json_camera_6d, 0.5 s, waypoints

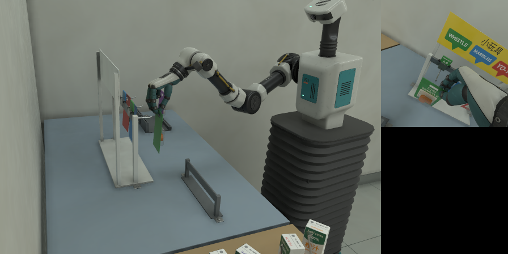R -116 -59 1157, -16 98 14, -89 -8 -44, 0, tips 15 41 124, 23 53 125, 6 52 126, -10 43 56, -22 42 51. Base. Camera 606, 6 -93 -37
{"arm": {"position": [-0.116, -0.059, 1.157], "rotation": [0.416, 0.199, -0.887, -0.895, -0.084, -0.438], "gripper": 0.000, "thumb": [0.015, 0.041, 0.124], "index": [0.023, 0.053, 0.125], "middle": [0.006, 0.052, 0.126], "ring": [-0.010, 0.043, 0.056], "little": [-0.022, 0.042, 0.051]}, "base": [0.000, 0.000, 0.000]}

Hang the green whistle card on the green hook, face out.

{"arm": {"position": [-0.120, -0.057, 1.152], "rotation": [0.424, 0.198, -0.884, -0.890, -0.092, -0.447], "gripper": 0.001, "thumb": [0.015, 0.056, 0.118], "index": [0.022, 0.047, 0.123], "middle": [0.005, 0.043, 0.120], "ring": [-0.010, 0.043, 0.056], "little": [-0.021, 0.042, 0.051]}, "base": [0.000, 0.000, 0.000]}
